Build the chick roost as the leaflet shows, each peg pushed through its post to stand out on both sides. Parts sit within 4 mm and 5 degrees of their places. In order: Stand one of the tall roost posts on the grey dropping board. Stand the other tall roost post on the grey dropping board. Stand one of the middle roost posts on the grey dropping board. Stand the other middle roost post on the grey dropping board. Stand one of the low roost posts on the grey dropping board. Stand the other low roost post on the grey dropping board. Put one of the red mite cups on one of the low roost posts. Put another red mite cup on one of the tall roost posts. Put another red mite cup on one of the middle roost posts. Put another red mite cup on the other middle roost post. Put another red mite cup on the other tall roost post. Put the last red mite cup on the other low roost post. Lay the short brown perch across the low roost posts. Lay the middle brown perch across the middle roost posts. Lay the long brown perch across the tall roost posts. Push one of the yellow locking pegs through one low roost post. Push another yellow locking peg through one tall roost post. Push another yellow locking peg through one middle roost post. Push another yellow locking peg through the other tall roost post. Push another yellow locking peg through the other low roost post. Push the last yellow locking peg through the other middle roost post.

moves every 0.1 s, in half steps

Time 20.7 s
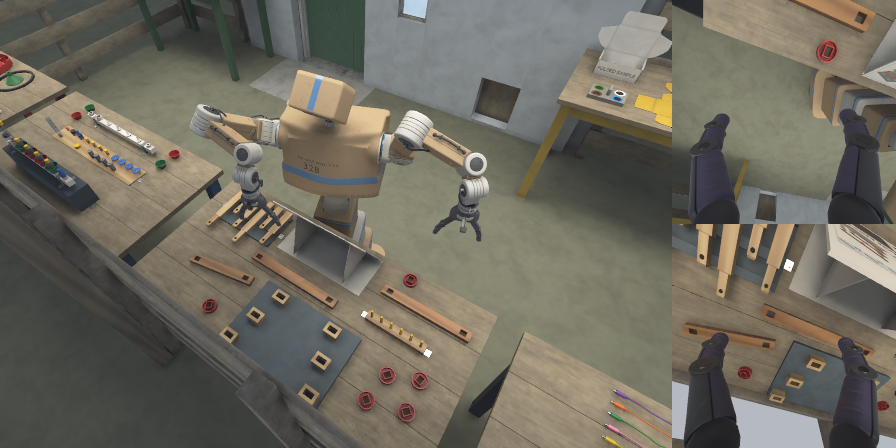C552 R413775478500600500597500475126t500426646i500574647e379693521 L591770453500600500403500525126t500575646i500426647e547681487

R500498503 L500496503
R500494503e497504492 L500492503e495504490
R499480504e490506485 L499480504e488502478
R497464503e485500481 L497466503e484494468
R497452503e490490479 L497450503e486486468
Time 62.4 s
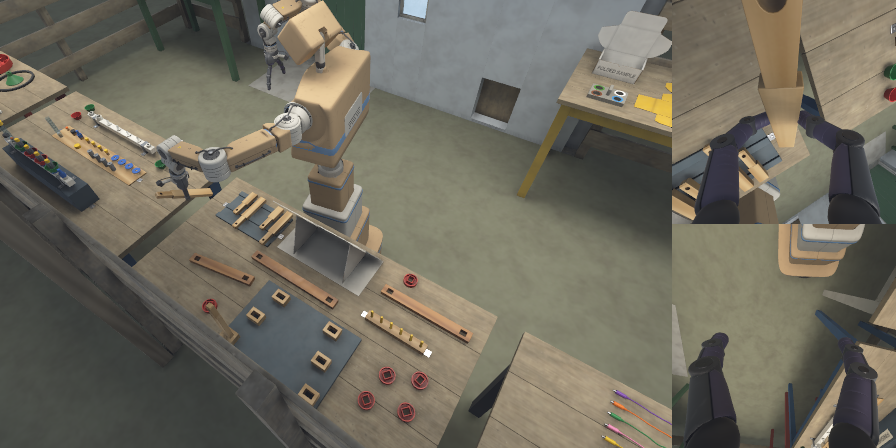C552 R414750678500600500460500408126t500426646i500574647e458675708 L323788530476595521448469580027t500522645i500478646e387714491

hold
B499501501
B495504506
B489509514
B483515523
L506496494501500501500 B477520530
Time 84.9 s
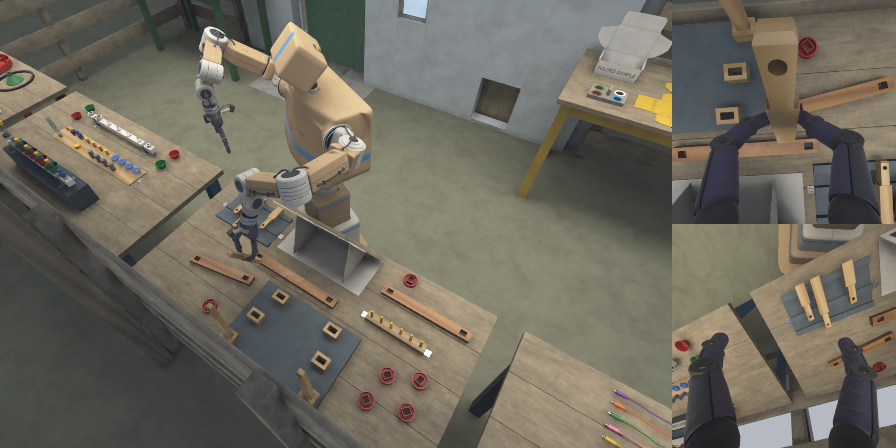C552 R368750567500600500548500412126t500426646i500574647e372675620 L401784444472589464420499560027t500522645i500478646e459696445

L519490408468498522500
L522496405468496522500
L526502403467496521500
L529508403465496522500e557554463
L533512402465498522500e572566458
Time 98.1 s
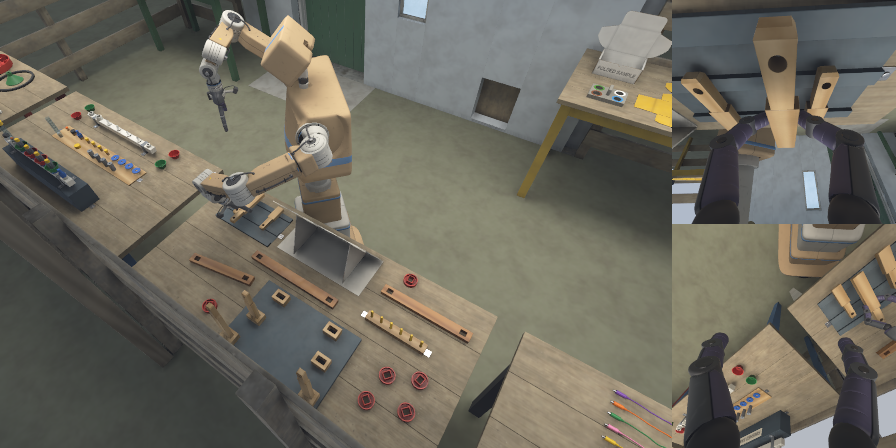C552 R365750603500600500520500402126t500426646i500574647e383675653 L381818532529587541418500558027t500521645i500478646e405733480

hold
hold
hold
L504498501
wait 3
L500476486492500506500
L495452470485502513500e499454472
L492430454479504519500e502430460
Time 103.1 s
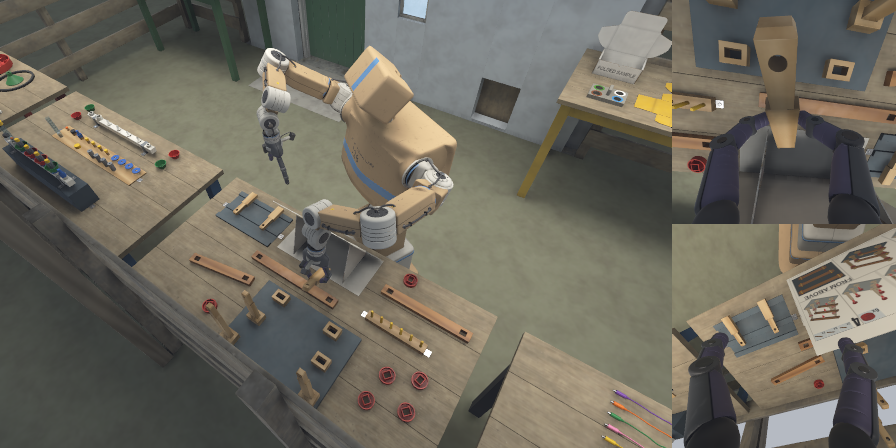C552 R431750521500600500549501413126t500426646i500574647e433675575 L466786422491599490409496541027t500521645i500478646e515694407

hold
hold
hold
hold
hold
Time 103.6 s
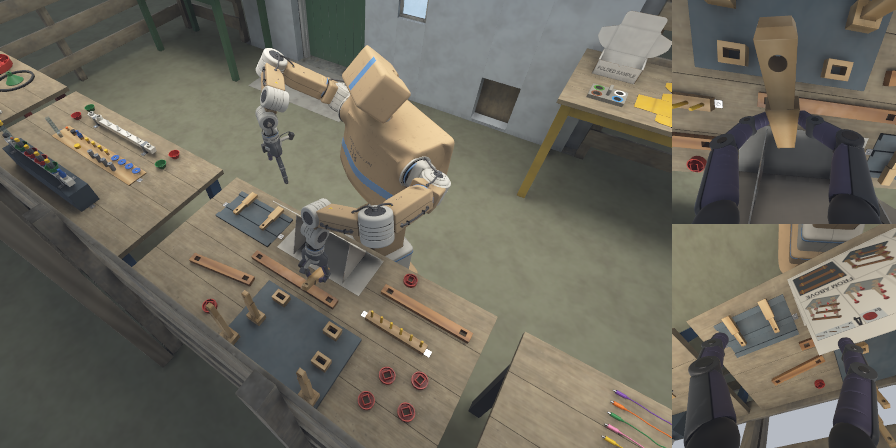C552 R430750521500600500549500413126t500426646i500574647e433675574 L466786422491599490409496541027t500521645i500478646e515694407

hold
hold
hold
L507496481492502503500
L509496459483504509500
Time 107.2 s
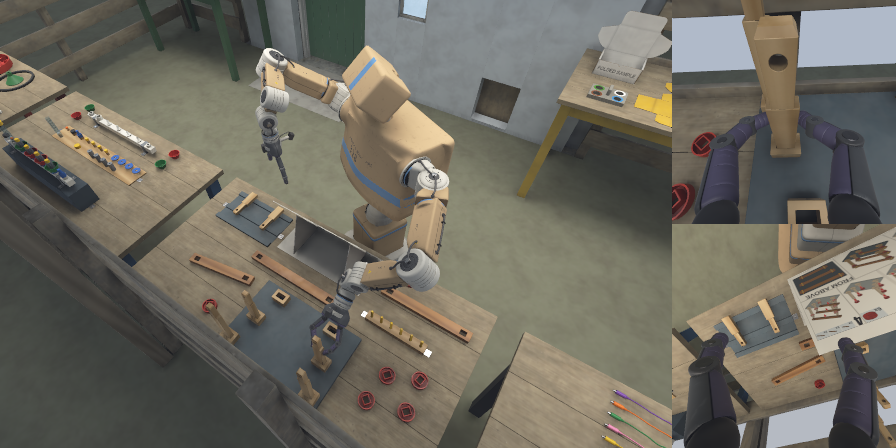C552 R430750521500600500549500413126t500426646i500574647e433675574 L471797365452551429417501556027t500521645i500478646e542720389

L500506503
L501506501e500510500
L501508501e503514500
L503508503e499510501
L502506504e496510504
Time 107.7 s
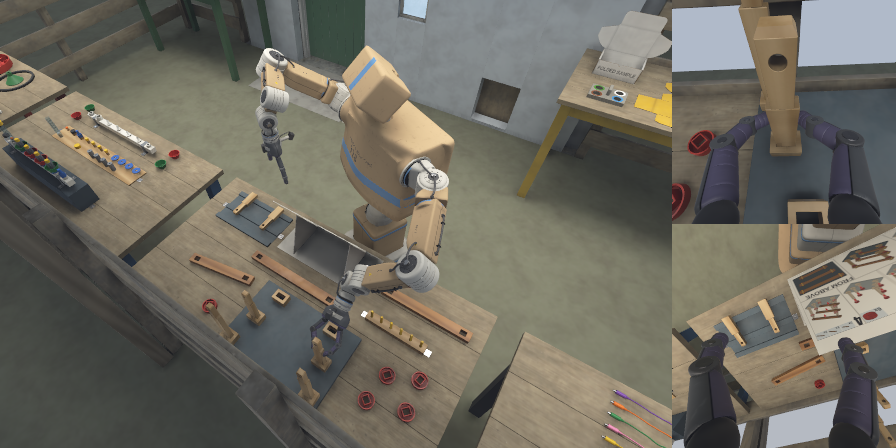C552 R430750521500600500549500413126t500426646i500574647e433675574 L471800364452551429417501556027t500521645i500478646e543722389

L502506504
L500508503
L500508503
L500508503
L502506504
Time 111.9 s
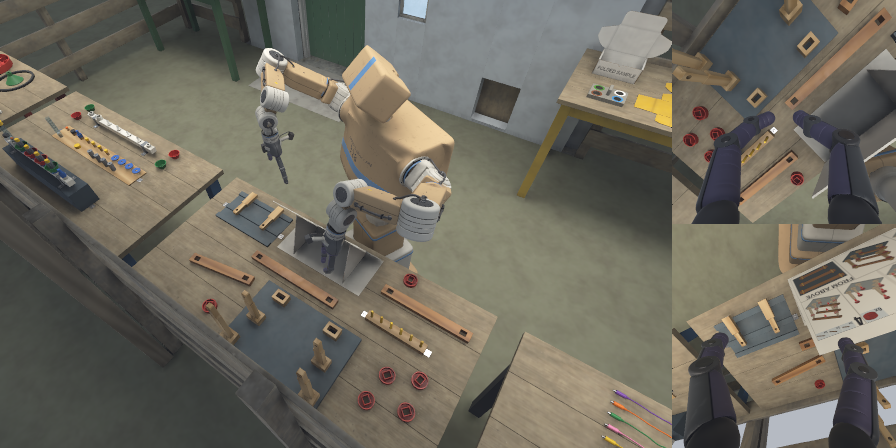C552 R430750521500600500549500413126t500426646i500574647e433675574 L478758419477597490480506598020t500519646i500482647e540677401

L570454536506528470500e519448532
L569458535505526472500e521452531
L563464532504524476500
L549472527504520482500
L536478520502514486500
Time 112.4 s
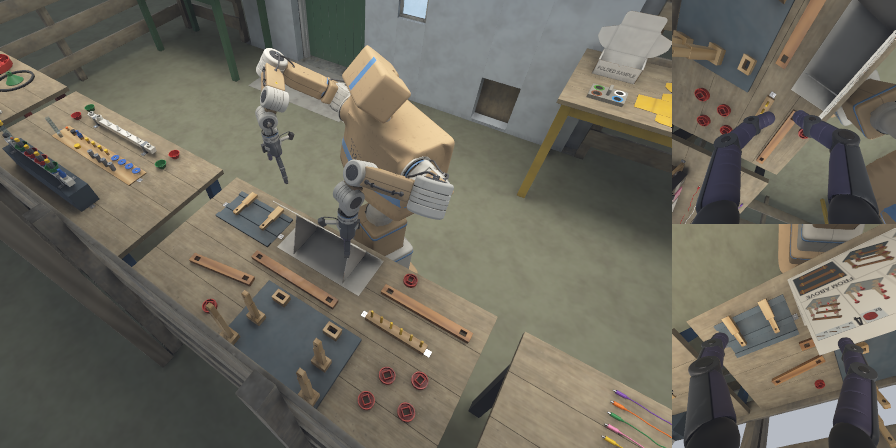C552 R430750521500600500549500413126t500426646i500574647e433675574 L495748427497600495502505600020t500519646i500482647e546667407

L520488511
L509494505500502497500
hold
L500498503
hold
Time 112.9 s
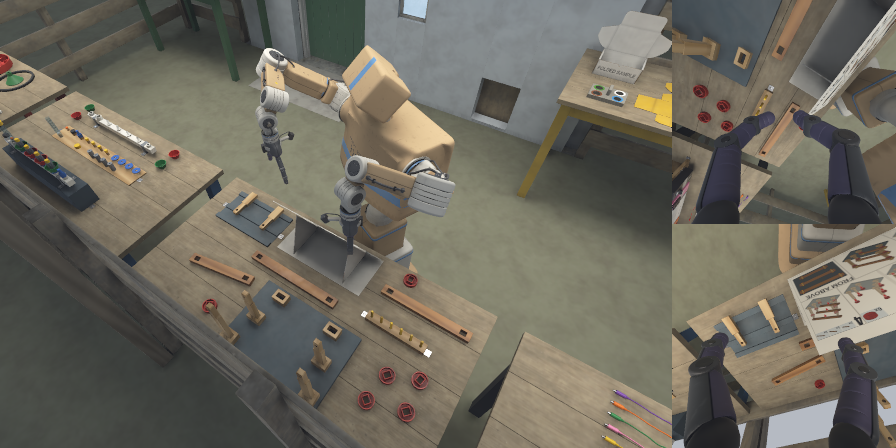C552 R430750521500600500549500413126t500426646i500574647e433675574 L497747428500600495505505600020t500519646i500482647e546666408

hold
L500498503
hold
hold
hold
R510512515501506493500t500508500i500492500e496506510 L501498501
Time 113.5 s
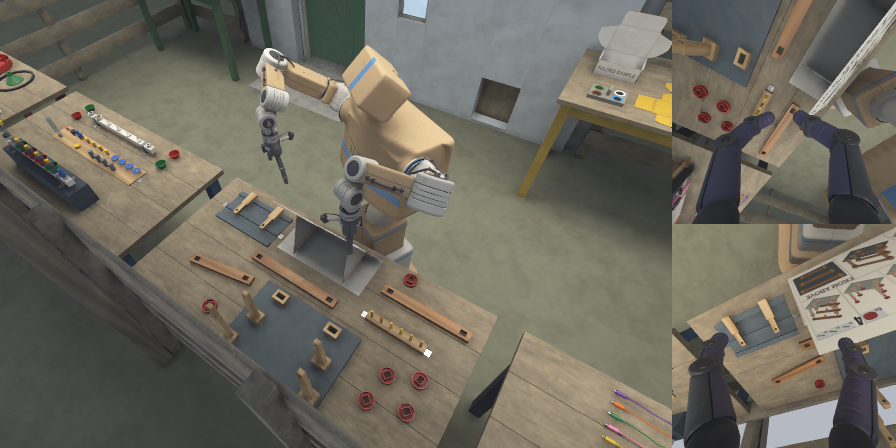C552 R430751521500600500548500413126t500426646i500573647e433675574 L497747428500600496505504600020t500519646i500482647e546666408

R521530531501512484500t500512500i500488500e491510527
R531546543501516476500t500511500i500489500e488514541
R537556554501520470500t500509499i500490499e487518551 L502498504
R541562558502522469500t500506500i500489500e480534556
R541562558502524469500t500505500i500489500e475552559
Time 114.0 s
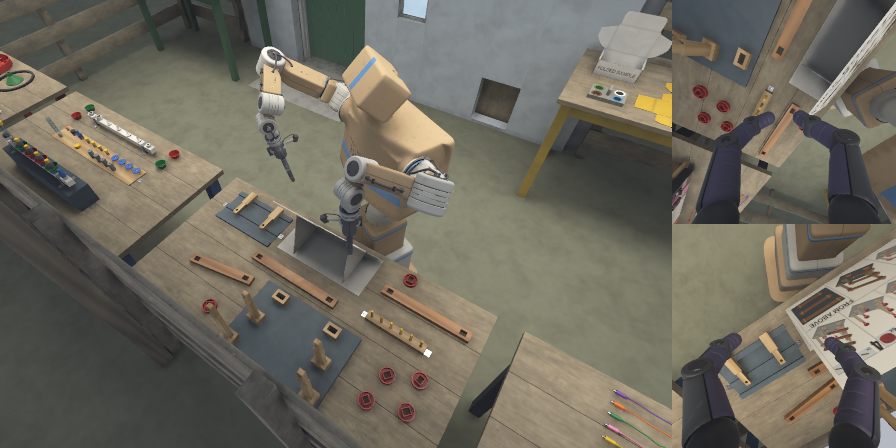C552 R439764533523597500532492406096t500442646i500555647e430680585 L497747428500600496505504600020t500519646i500482647e546666408

R541562558501524467500t500506500i500488500e476564560
R540560557501522467500t500507500i500489500e480572561
R540562557502522469500t500508500i500489500
R541564558503524467500t500508500i500488500
R541562558502522469500t500508500i500488500
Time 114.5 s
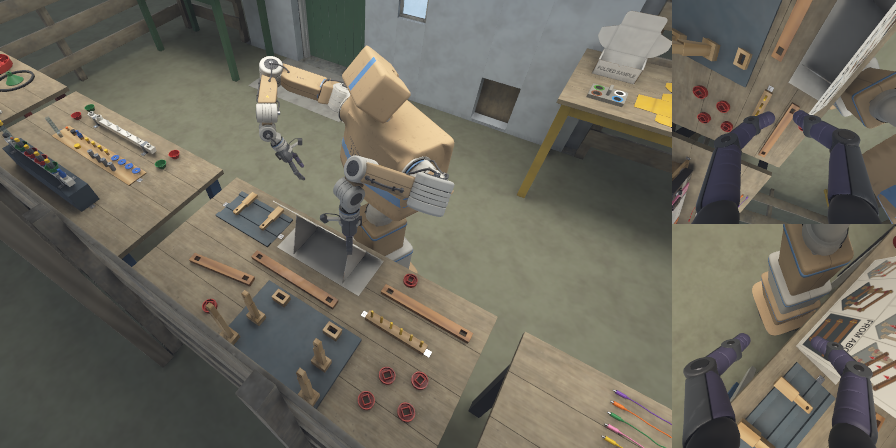C552 R450781548549587493509487401068t500453646i500538647e426697602 L497747428500600496505504600020t500519646i500482647e546666408

R541562558502522469500t500508500i500488500
R540562557502522469500t500508500i500488500
R540562557502524469500t500510500i500489500
R541562556502524469500t500512500i500494500
R543564557502524469500t500512500i500495500
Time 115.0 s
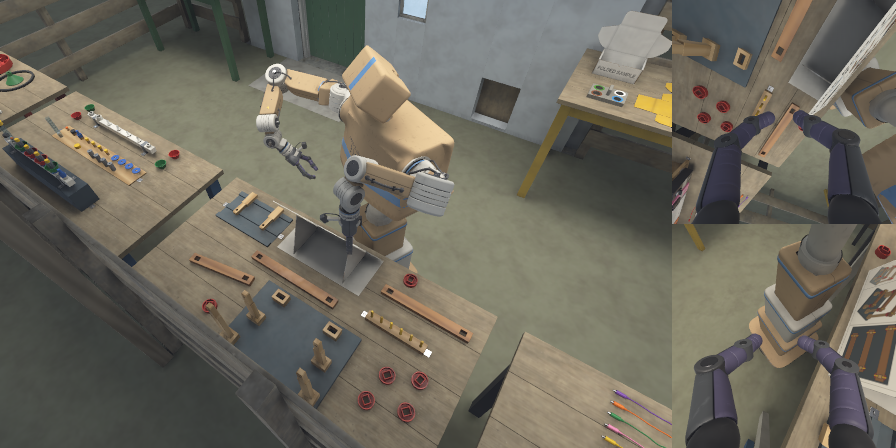C552 R461797562569570482485489402039t500468646i500524647e429713616 L497747429500600496505504600020t500519646i500482647e546666408

R543562557503522470500t500512500e521560533
R541562556503522470500t500508498i500486496e519562526
R540558554502520472500t500504500i500499500
R535552547501518476500
R529542536501516482500
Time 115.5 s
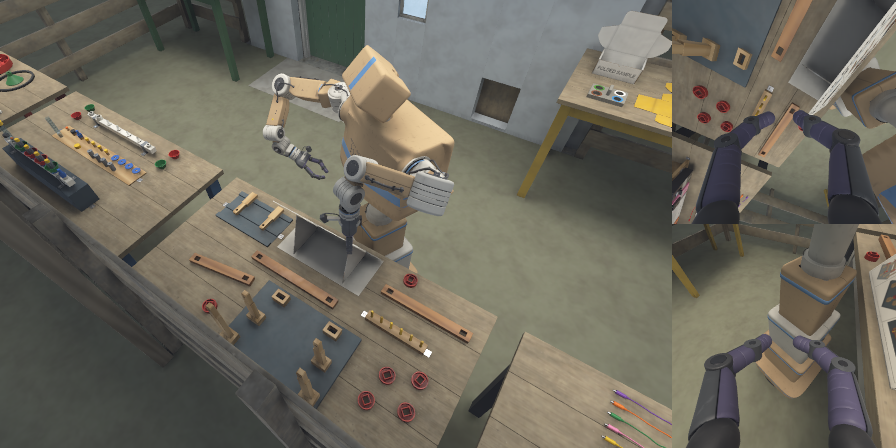C552 R470812575580551469466497406025t500478646i500519646e434727622 L497747429500600495505505600020t500519646i500482647e546666408

R523532528502512486500
R513514515501506493500
Ri500501500
R503498500
hold
R503498500500500500500
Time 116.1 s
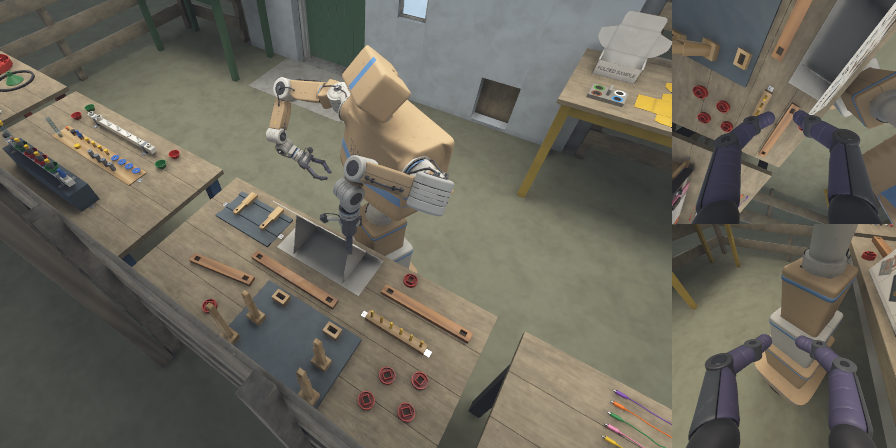C552 R472815577581548466462499407027t500478646i500521647e435730622 L497747429500600495505505600020t500519646i500482647e545666408

B500498504
B499495511
B498492519
B497489527
B497485536
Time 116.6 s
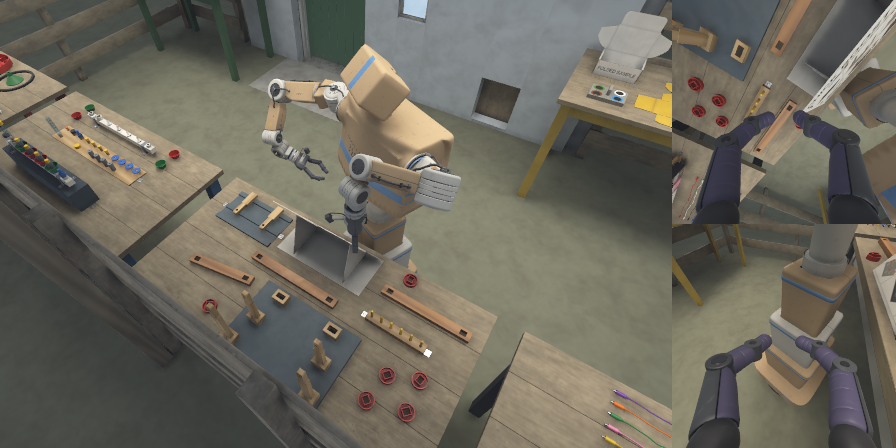C552 R468815577583547471468499405027t500478646i500521647e429730620 L502747430500600496499504600020t500519646i500482647e550666411

B497482543
B496479551
B495476558
B495473564
B495472567
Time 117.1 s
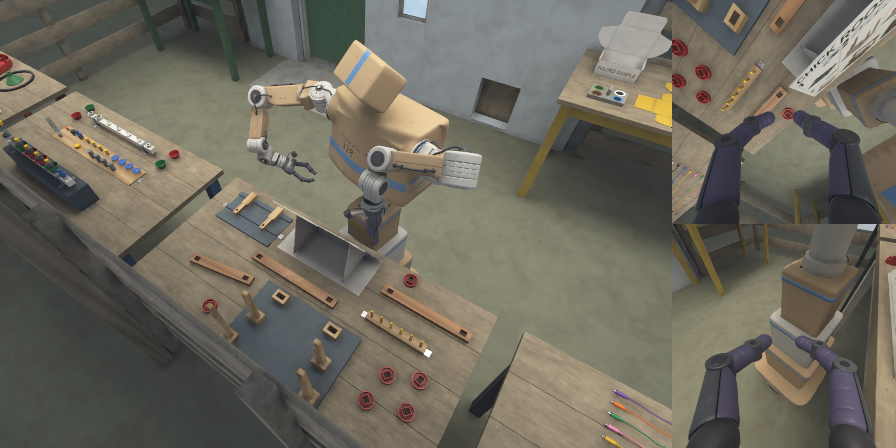C552 R454815575587547488487499401027t500478646i500521647e409730610 L516747437501600496479505598020t500519646i500482647e567666427

B495470573
B494467578
B494466581
B494464584
B495464586
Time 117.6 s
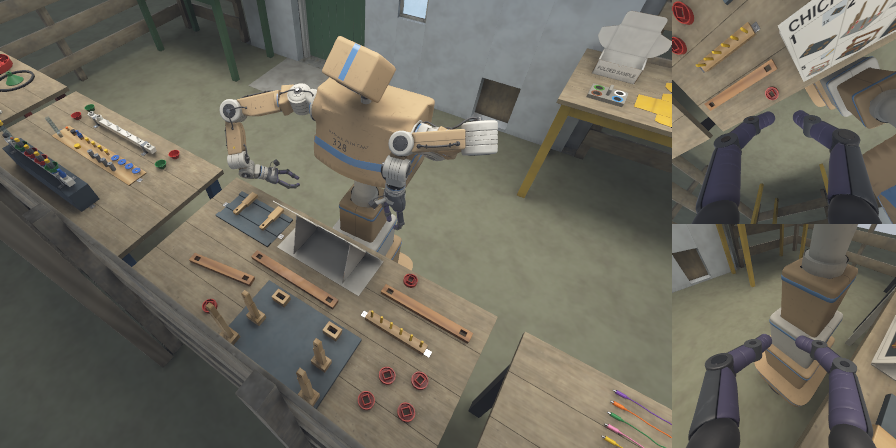C552 R436815567587547514516499401027t500478646i500521647e382730588 L534747452502600496452504588020t500519646i500482647e585666456

B494464586
B494463589
B494463588
B495463587
B494465583
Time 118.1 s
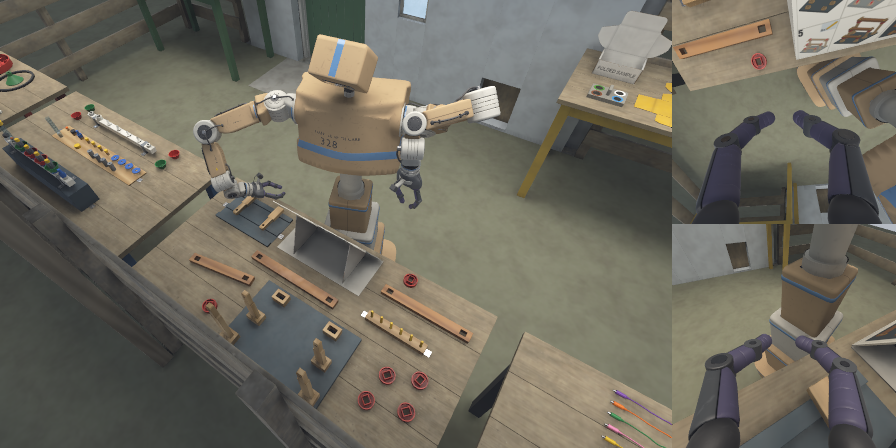C552 R419815552578547540546499411027t500478646i500521647e362730555 L548747473503600497427505569020t500519646i500482647e595666493

B494465582
B495467578
B495469574
B495471569
B495473564
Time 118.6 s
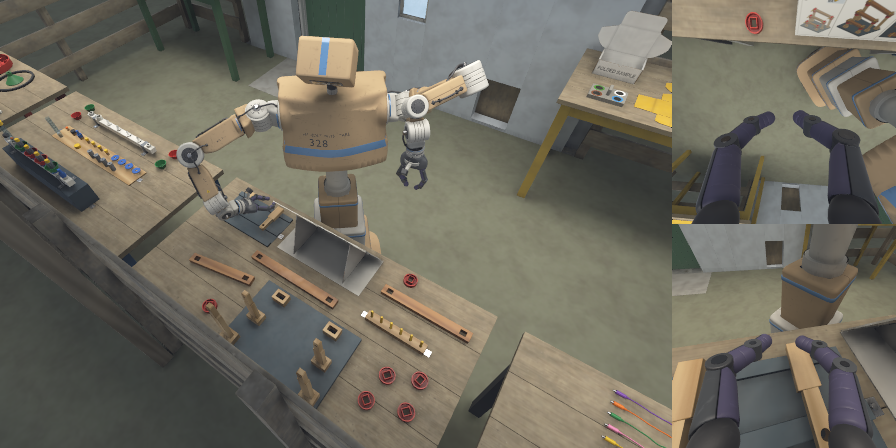C552 R409815535565547559568499426027t500478646i500521647e353730523 L554747494504600498412505547020t500519646i500482647e594666527

B496475559
B496478553
B496482545
B496485537
B497488528
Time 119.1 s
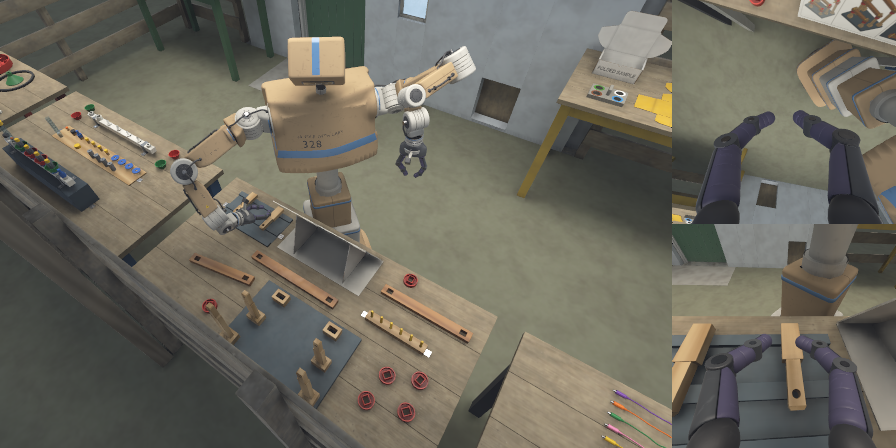C552 R405815525554547569579499438027t500478646i500521647e352730502 L555747508504600499405505532020t500519646i500482647e589666548

B498491521
B499495512
hold
hold
hold
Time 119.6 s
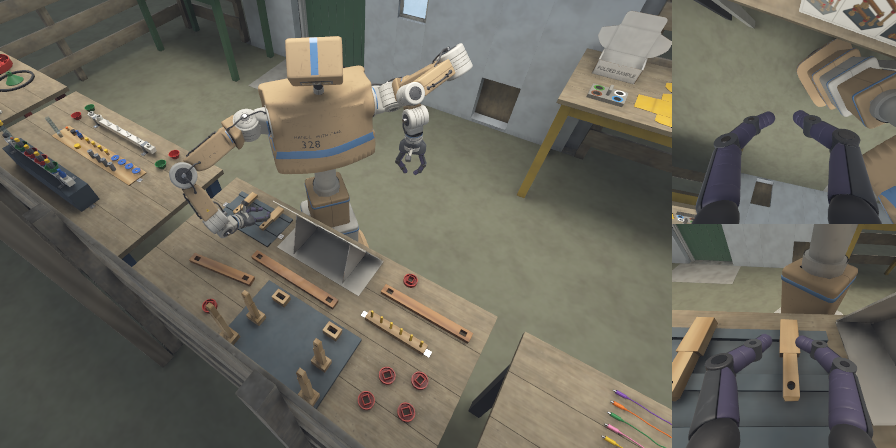C552 R404815522552547571581499441027t500478646i500521647e352730497 L555747510504600499404505529020t500519646i500482647e587666552

hold
hold
R506518494500498500500
R511540488500496500500e535538478
R511548488501496501500
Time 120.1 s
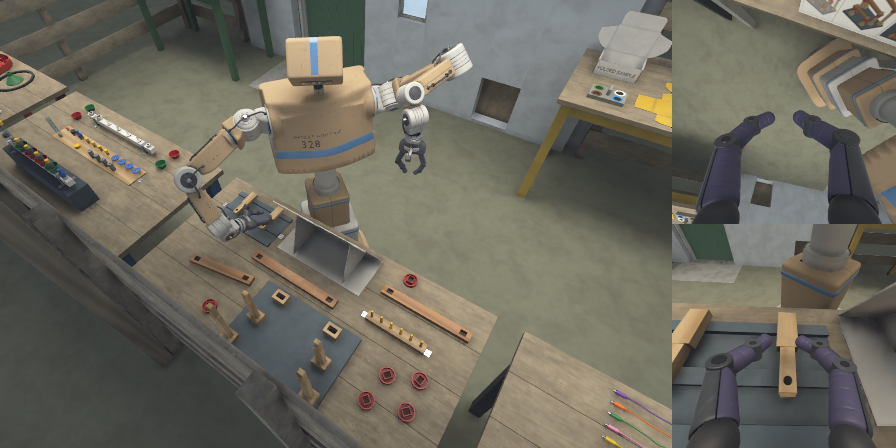C552 R405820521551547572582499442027t500478646i500521647e355734494 L555747510504600499404505529020t500519646i500482647e587666552

R508546494
R504538498
R501526501
R500516503
R501508501
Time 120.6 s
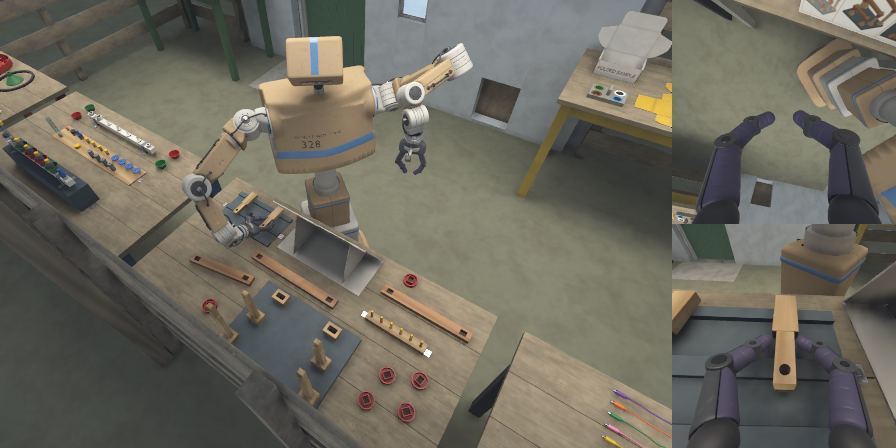C552 R406828520551547572582500443027t500478646i500521647e361741492 L555747510504600499404505529020t500519646i500482647e587666552

R501502501
hold
hold
Rt500506500i500495500
hold
Rt500506500i500495500
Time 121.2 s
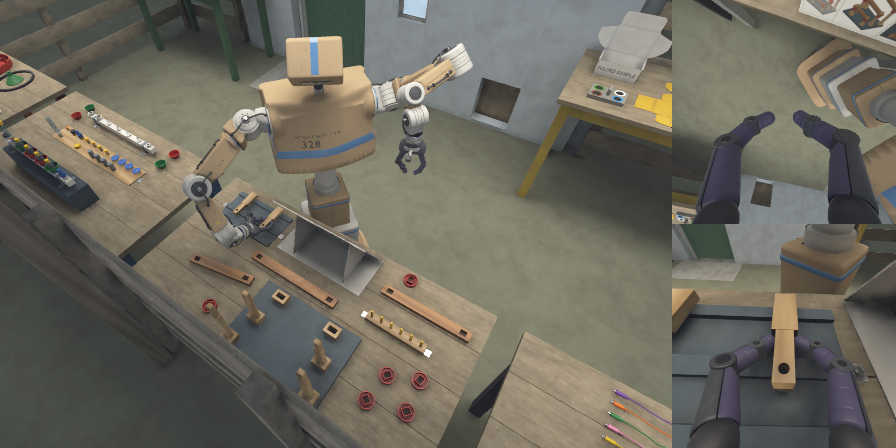C552 R406829520551547572582500443020t500482646i500519647e361741492 L555747510504600499404505529020t500519646i500482647e587666552

Rt500501500i500499500
Rt500513495i500480492
Rt500525487i500463479
Rt500533479i500454467
Rt500532480i500455468
R500494503t500532481i500454468
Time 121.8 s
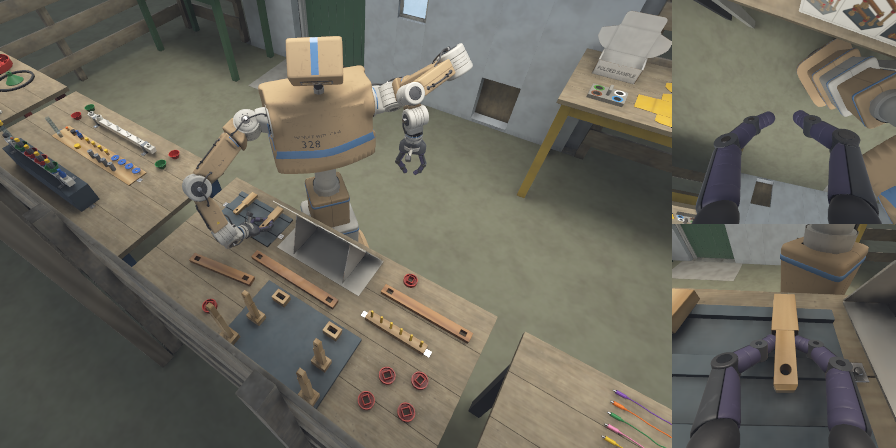C552 R406829520551547572582500443015t500485645i500517646e361741492 L555747510504600499404505529020t500519646i500482647e587666552

R500488503
R501478501
R501470501
R503462503
R502456504
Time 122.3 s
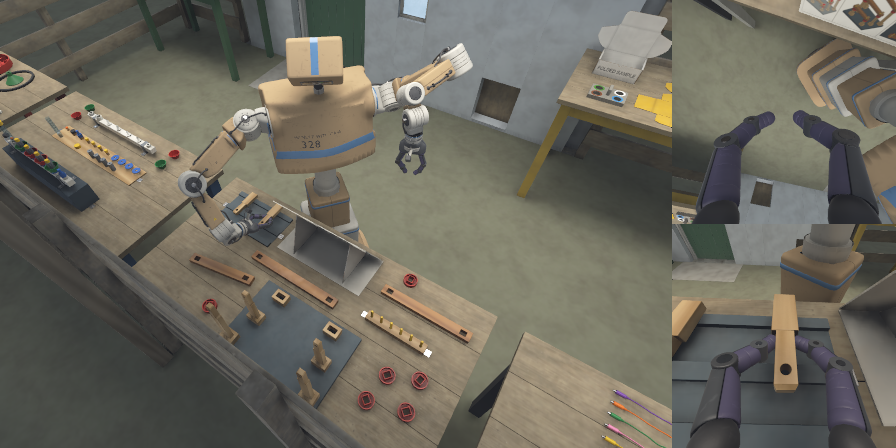C552 R406822520551547572582500443015t500485645i500517646e358737493 L555747510504600499404505529020t500519646i500482647e587666552

R500462503
R500478503
hold
hold
hold
hold
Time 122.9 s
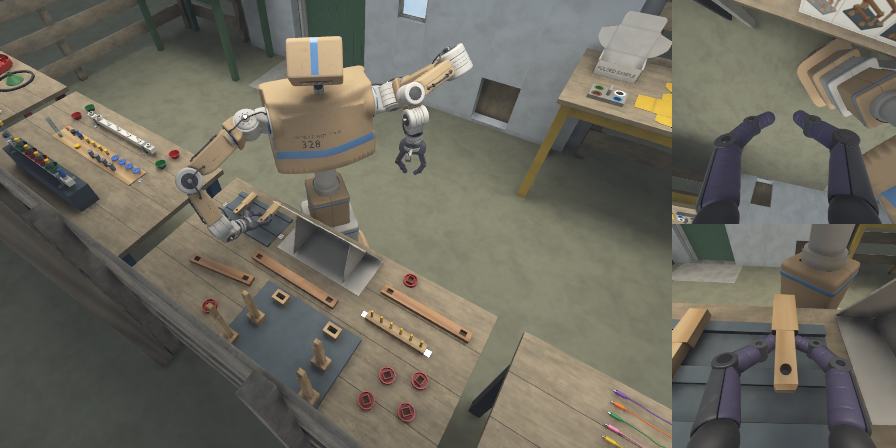C552 R406819520551547572582500443015t500485645i500517646e356734494 L555747510504600499404505529020t500519646i500482647e587666552

R502496504
R503494506
hold
hold
hold
R507490481493500504500
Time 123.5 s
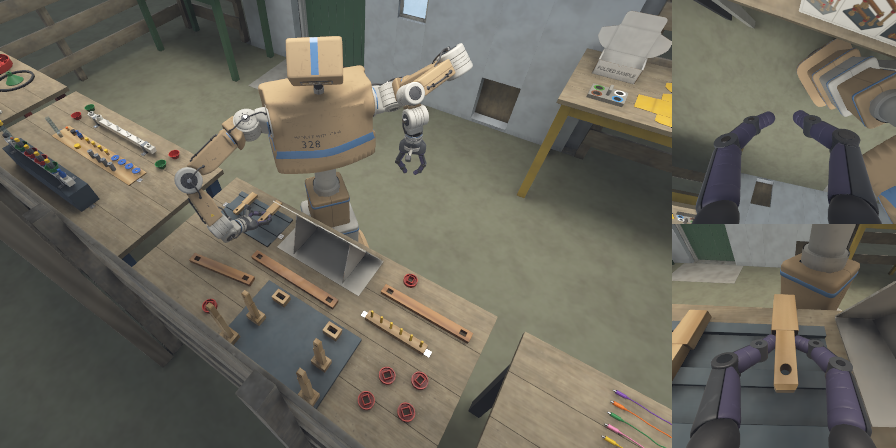C552 R406818520551547572582500443015t500485645i500517646e356734494 L555747510504600499404505529020t500519646i500482647e587666552

R512482459485500510500
R517472439475500515500
R521468426469500518500
R522466419468498519500
R522466419469500521500e512460481
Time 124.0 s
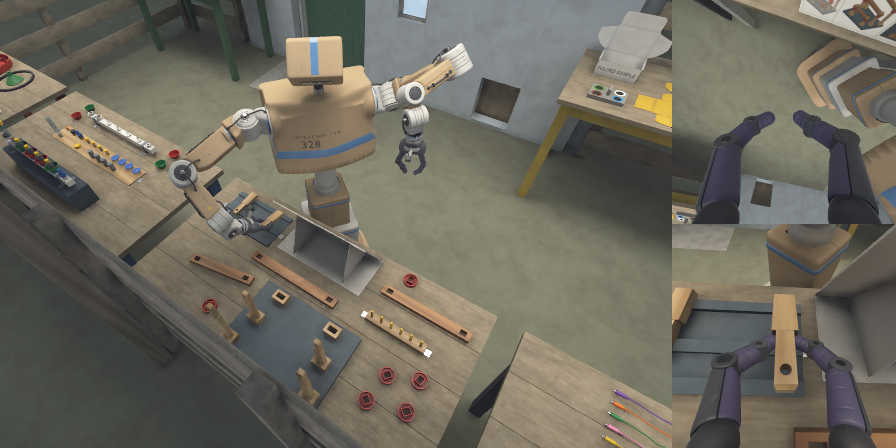C552 R410813504543567560582499443015t500485645i500517646e354726493 L555747510504600499404505529020t500519646i500482647e587666552

R523462415468500522500
R522460413468500519500
R520460412468498519500
R520460412468500519500
R522460410467500521500
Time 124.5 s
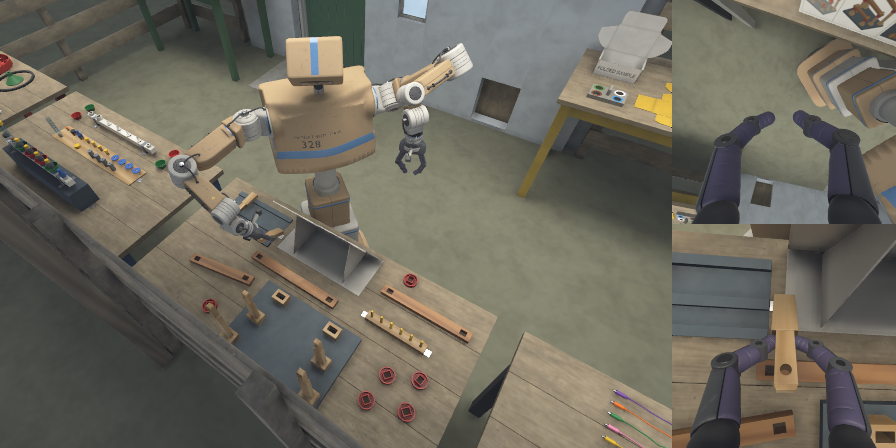C552 R414804480529588538582498443015t500485645i500517646e360717487 L555747510504600499404505529020t500519646i500482647e587666552

R522458410467500521500
R520458409467500521500e550458468
R520460409468500519500
R520462412468500519500e560458472
R522464416467500521500e563458474
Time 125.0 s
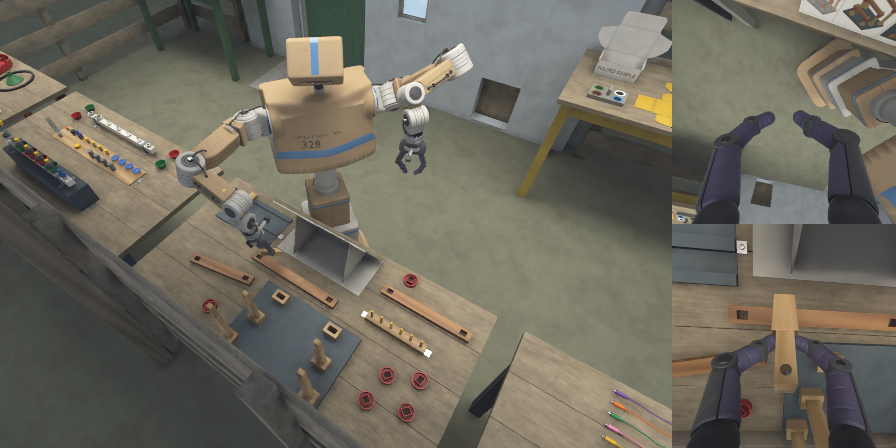C552 R418795455512599512583497444015t500485645i500517646e372707480 L555747510504600499404505529020t500519646i500482647e587666552

R523466417465500522500e566460477
R522470424467500521500e566472480
R525476430468500519500e563482483
R527484437468502519500e569490483
R528492447468502522500
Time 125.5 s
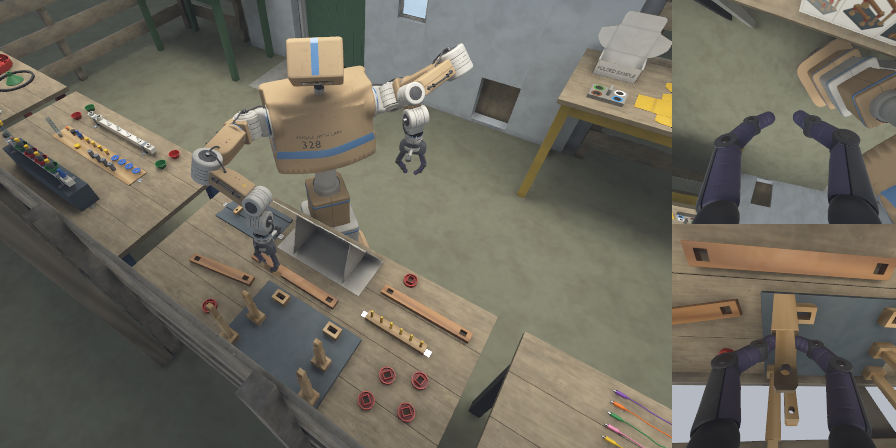C552 R424789434494598484583496445015t500485645i500517646e388700475 L555747510504600499404505529020t500519646i500482647e587666552

R529500455468502522500
R530510468469502523500
R531518477472502521500
R519528488482502513500
R506536497
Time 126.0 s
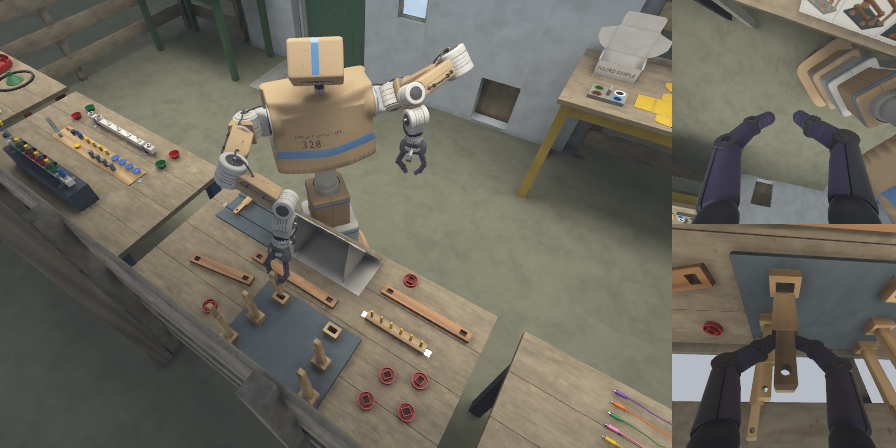C552 R431792425476589462583498444015t500485645i500517646e406704472 L555747510504600499404504529020t500519646i500482647e587666552

R499530501
R497518503
R499506504
R499500504
hold
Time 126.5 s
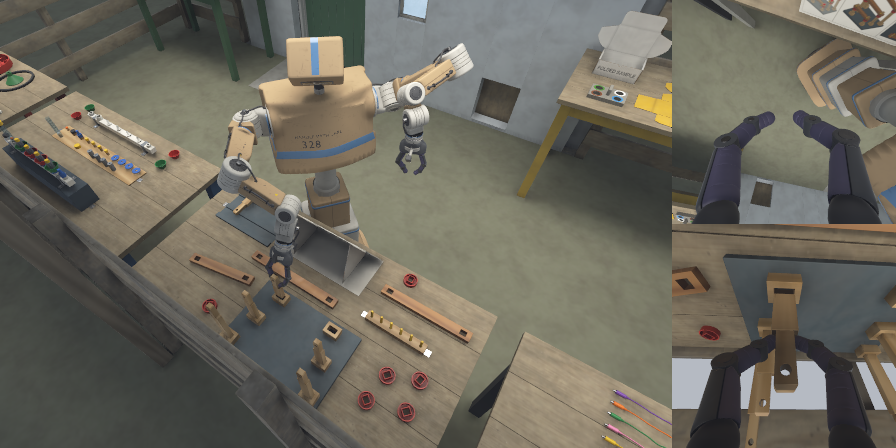C552 R431797425476589461583498444015t500485645i500517646e407707471 L555747510504600499404504529020t500519646i500482647e587666552

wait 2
Rt500531483i500454467
R496498502
hold
R497496503
hold
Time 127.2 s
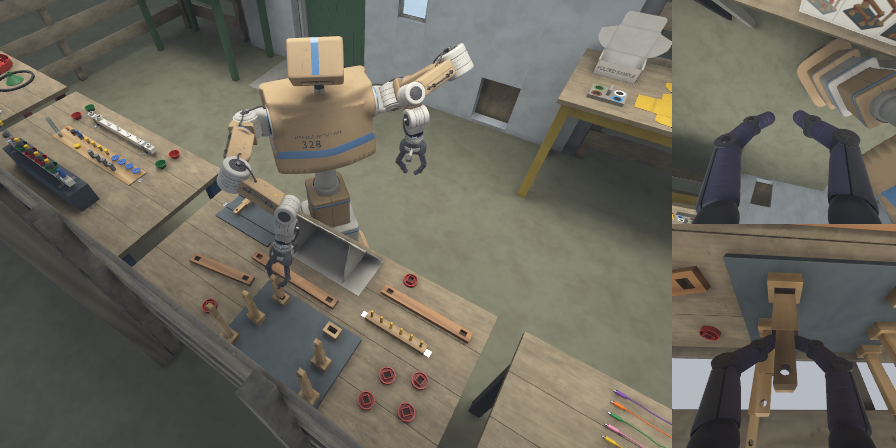C552 R430797425476589462583498444015t500485645i500516646e407707471 L555747510504600499404504529020t500519646i500482647e587666552

hold
hold
R499502504
R500506506497500500500
R500508506
R500508506
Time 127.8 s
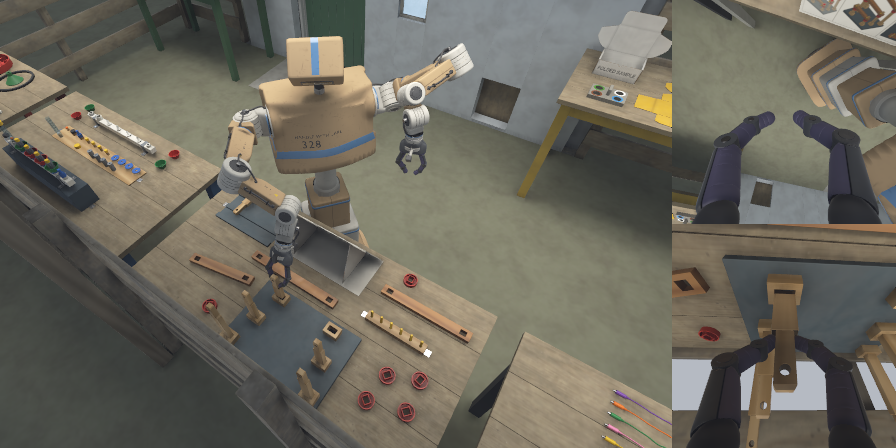C552 R430798425476589461583498444015t500485645i500516646e407708471 L555747510504600499404504529020t500519646i500482647e587666552

R500510503
R500510503
R500508503
R500506503
R499508501
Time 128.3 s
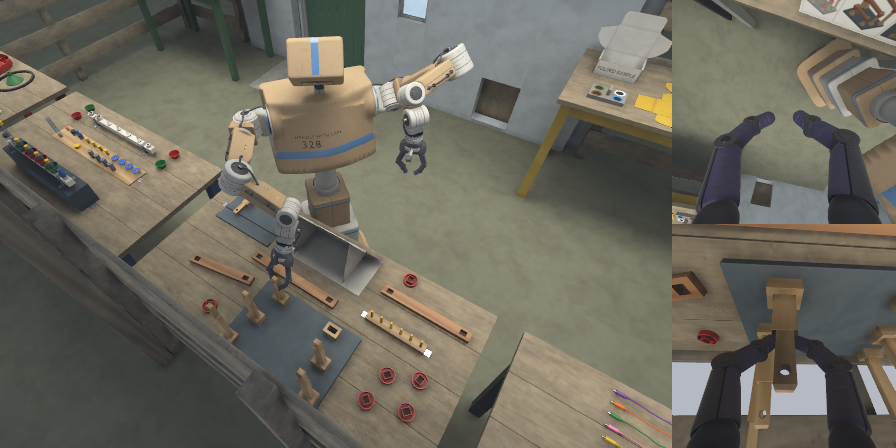C552 R431801425476589461583498444015t500485645i500516646e407710471 L555747510504600499404504529020t500519646i500482647e587666552

R497508503
R499508504
R499508504
R499508501
R499508501
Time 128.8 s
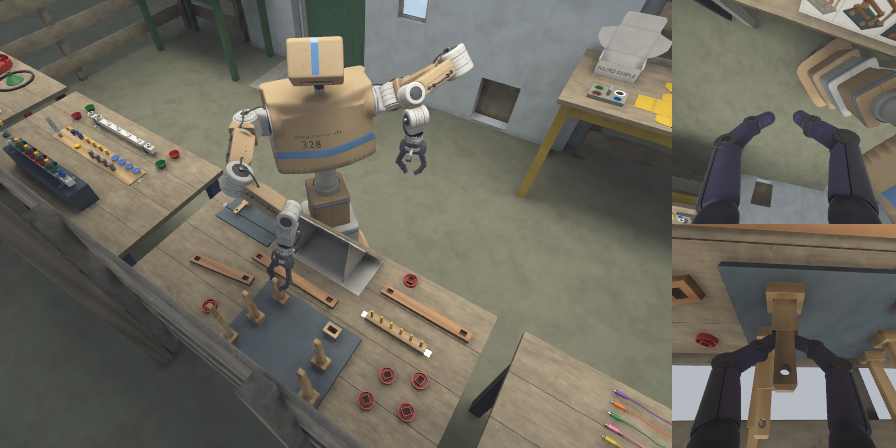C552 R431804425476589461583498444015t500485645i500516646e408712471 L555747510504600499404504529020t500519646i500482647e587666552

R500508503
R500508503
R500508503
R497508503
R497508503
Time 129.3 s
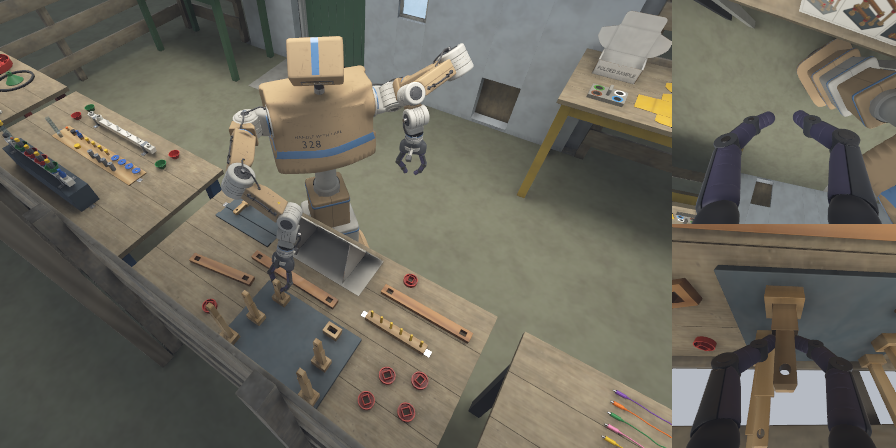C552 R431807425476589461583498444015t500485645i500516646e408714471 L555747510504600499404504529020t500519646i500482647e587666552

R497508503
hold
R499496501
R499496501
hold
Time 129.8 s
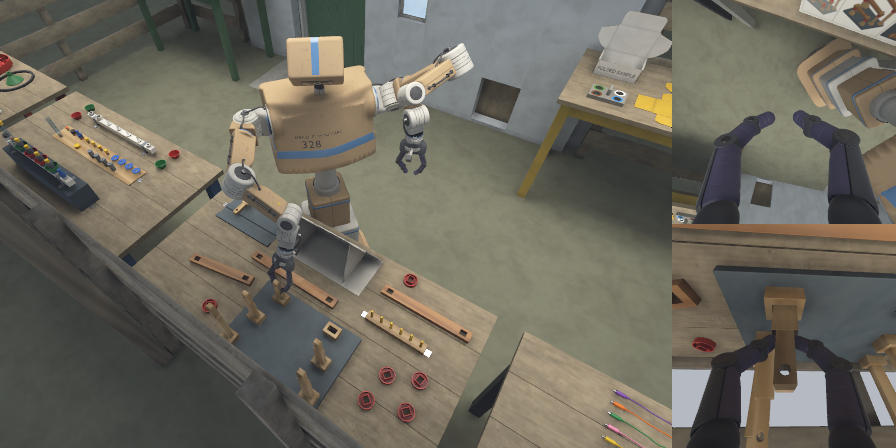C552 R431808425476589460583498444015t500485645i500516646e408714471 L555747510504600499404504529020t500519646i500482647e587666552

hold
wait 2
Rt500527486i500458473
Rt500512495i500480492
R499498504499500501500t500499500i500501500
Rt500497500i500503500
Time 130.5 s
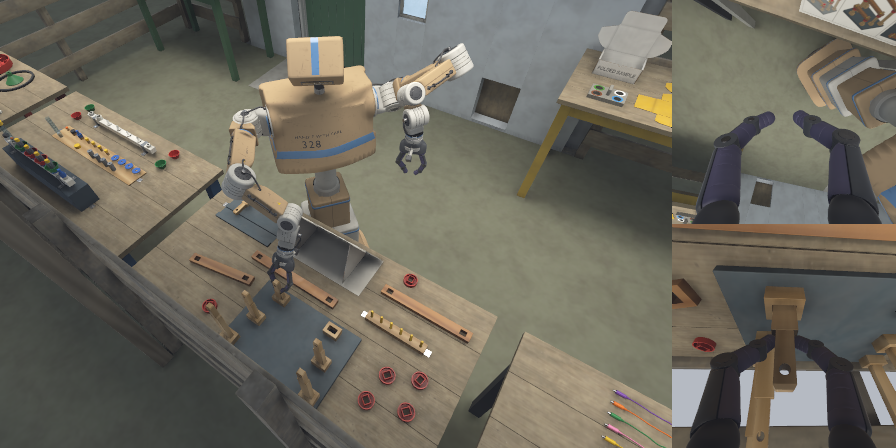C552 R431808425475588460583498444018t500483646i500518647e409714471 L555747510504600499404504529020t500519646i500482647e587666552

Rt500496500i500504500
Rt500492500i500507500
Rt500493500
Ri500504500
R499496501
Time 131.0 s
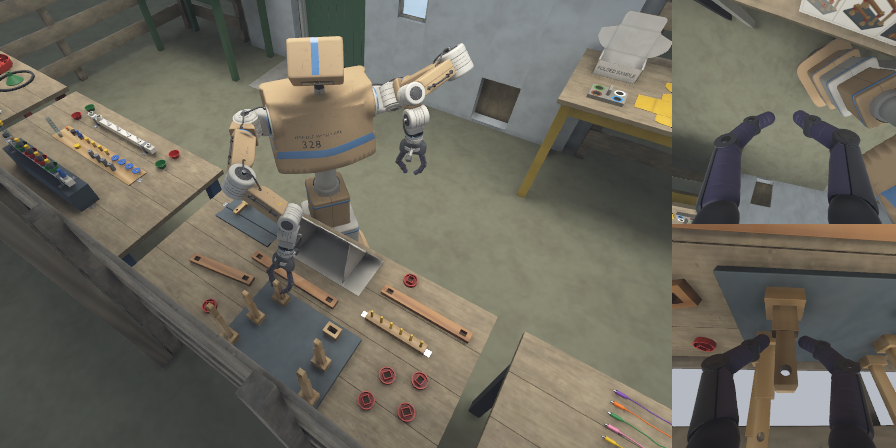C552 R431808425475588460583498444034t500475646i500525647e409714471 L555747510504600499404504529020t500519646i500482647e587666552

R500484506
R505468513
R509452520
R511444527501500499500t500502501i500496500e500460503
R494462547513498493500t500505499i500490498e473464502
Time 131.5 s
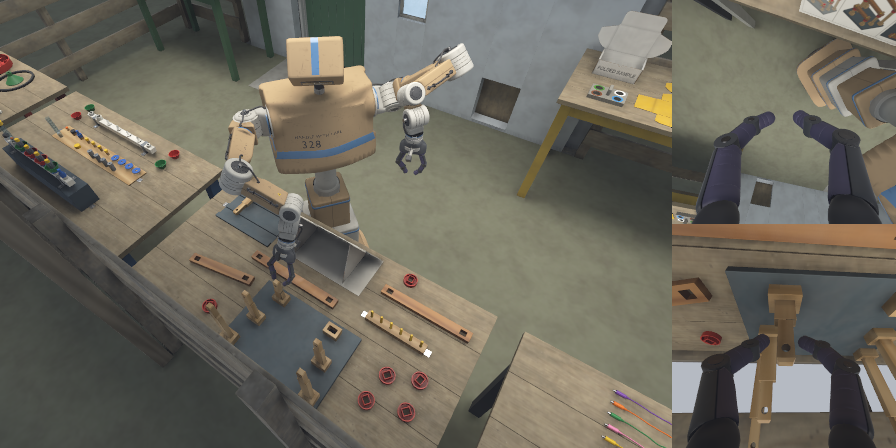C552 R433798429476589461583497444031t500476646i500523647e408709471 L555747510504600499404504529020t500519646i500482647e587666552

R476490569525498485500t500501500i500498500e439478503
R464508582533498482500t500508497i500488496
R461514587536498479500t500500501i500502501
R461514587536496479500i500503501
R463516586536496479500
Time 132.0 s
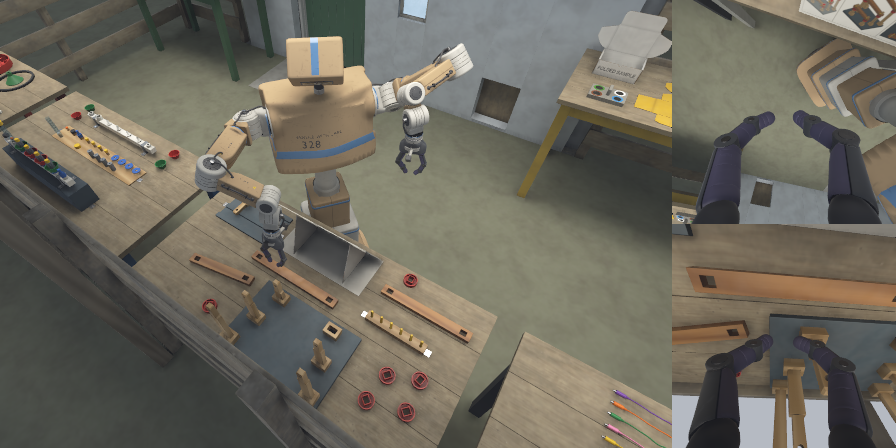C552 R425801451493599486584499446025t500478646i500520646e388706474 L555747510504600499404504529020t500519646i500482647e587666552

R464516584536496482500
R464516584536498482500
R464514587536498479500e430514530
R464514584536498479500e434516531
R464514584535496481500
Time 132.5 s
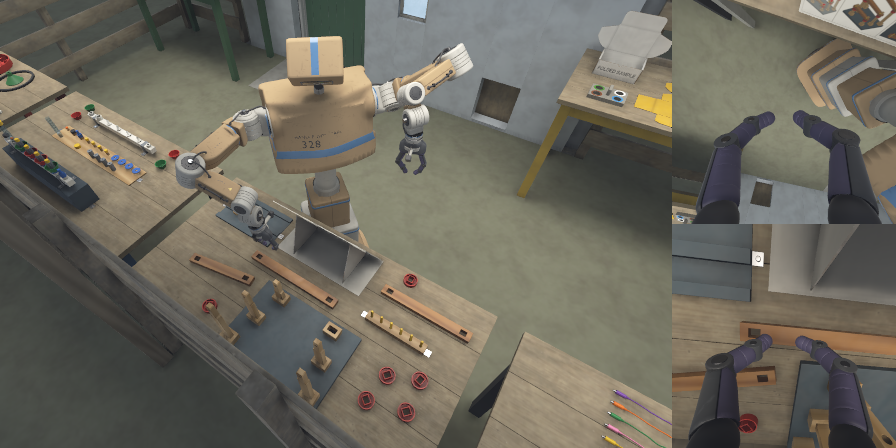C552 R416805473510598517586500448027t500478646i500521646e369710481 L555747510504600499404504529020t500519646i500482647e587666552

R463516586535496481500
R464516587536498479500
R467516584535498481500
R465516586535498481500
R464516584535496481500
